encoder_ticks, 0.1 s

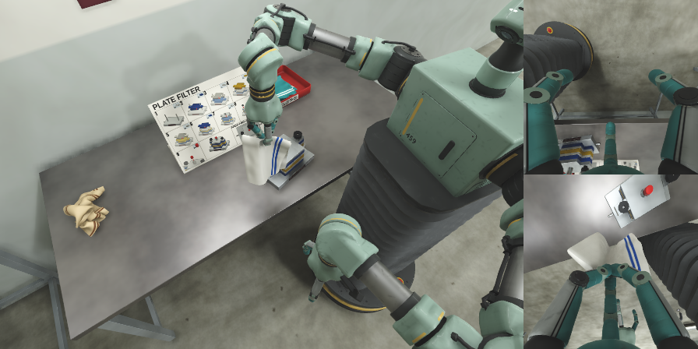R joints 106 44 -85 106 -120 128 57, 462 -216 345, 0 0 -100, -79 61 0, 0, tips 0 -5 147, 5 3 147, -11 6 147. L joints 90 36 -94 112 -125 105 82, 455 143 180, 0 0 -100, 78 63 0, 119, tips 0 68 147, 58 -34 147, -58 -34 147. Torso joints 462. Base. Camera 640 274 913, -18 -54 -82, -93 38 -5
3256,2545,1079,3255,685,3500,2693,0,0,-5,147,5,3,147,-11,6,147,3072,2454,984,3320,631,3243,2984,119,0,68,147,58,-34,147,-58,-34,147,462,0,0,2048

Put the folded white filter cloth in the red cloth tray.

3270,2626,1083,3316,688,3522,2719,50,0,29,121,-33,-19,107,28,-16,110,3072,2453,984,3321,631,3243,2984,120,0,67,147,59,-34,147,-59,-34,147,462,0,0,2048
